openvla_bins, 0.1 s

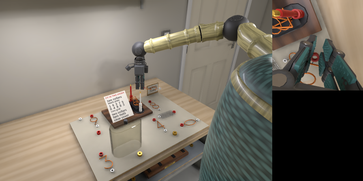R 25 -30 1123, 2 87 49, 13 -49 86, 16. Base. Camera 648, -2 -87 -49

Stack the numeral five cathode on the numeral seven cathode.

122 120 122 128 157 143 20 128 128 128
